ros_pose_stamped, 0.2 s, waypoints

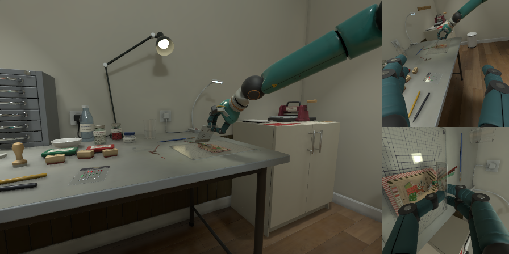R 732 -399 99, 81 8 -58, 57 5 82, 0, tips 0 -9 144, 12 6 145, -12 5 146. L 461 190 240, 32 -93 -20, -92 -26 -29, 126, tips 0 75 145, 12 -74 147, -12 -74 147. Camera 172 -39 172, 90 -42 -11, -42 -91 0
right_pose: {position: {x: 0.7316, y: -0.3988, z: 0.0993}, orientation: {x: 0.597, y: 0.657, z: 0.342, w: 0.308}}
right_gripper: {position: 0.0000}
right_thumb: {thumb_x: 0.0000, thumb_y: -0.0087, thumb_z: 0.1438}
right_index: {index_x: 0.0115, index_y: 0.0059, index_z: 0.1454}
right_middle: {middle_x: -0.0115, middle_y: 0.0054, middle_z: 0.1457}
left_pose: {position: {x: 0.4605, y: 0.1895, z: 0.2403}, orientation: {x: 0.558, y: -0.536, z: 0.564, w: 0.286}}
left_gripper: {position: 0.1261}
left_thumb: {thumb_x: 0.0000, thumb_y: 0.0752, thumb_z: 0.1454}
left_index: {index_x: 0.0115, index_y: -0.0741, index_z: 0.1465}
left_middle: {middle_x: -0.0115, middle_y: -0.0741, middle_z: 0.1465}

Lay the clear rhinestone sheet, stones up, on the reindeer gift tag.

right_pose: {position: {x: 0.7452, y: -0.4195, z: 0.0951}, orientation: {x: 0.594, y: 0.658, z: 0.343, w: 0.310}}
right_thumb: {thumb_x: 0.0000, thumb_y: -0.0038, thumb_z: 0.1418}
right_index: {index_x: 0.0115, index_y: 0.0024, index_z: 0.1443}
right_middle: {middle_x: -0.0115, middle_y: 0.0007, middle_z: 0.1438}
left_pose: {position: {x: 0.4605, y: 0.1895, z: 0.2402}, orientation: {x: 0.558, y: -0.537, z: 0.564, w: 0.286}}
